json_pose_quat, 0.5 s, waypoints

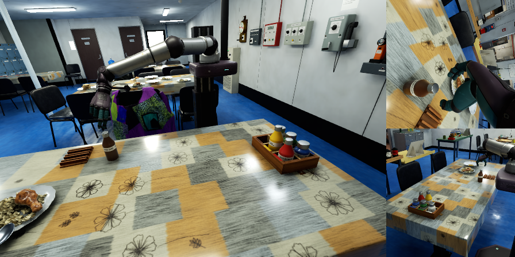R 437 -636 951, 7 -38 -92, 98 18 -1, 60, tips 15 9 124, 24 84 125, 7 84 126, -10 40 66, -21 39 59. Base. Camera 1243 -358 1256, -88 16 -44, 21 98 -6
{"arm": {"position": [0.437, -0.636, 0.951], "rotation": [0.150, 0.627, 0.754, -0.128], "gripper": 0.060, "thumb": [0.015, 0.009, 0.124], "index": [0.024, 0.084, 0.125], "middle": [0.007, 0.084, 0.126], "ring": [-0.010, 0.040, 0.066], "little": [-0.021, 0.039, 0.059]}, "base": [0.000, 0.000, 0.000]}

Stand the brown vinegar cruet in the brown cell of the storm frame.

{"arm": {"position": [0.436, -0.636, 0.900], "rotation": [0.152, 0.631, 0.750, -0.126], "gripper": 0.038, "thumb": [0.015, 0.021, 0.124], "index": [0.023, 0.076, 0.125], "middle": [0.007, 0.075, 0.124], "ring": [-0.010, 0.040, 0.065], "little": [-0.021, 0.039, 0.058]}}
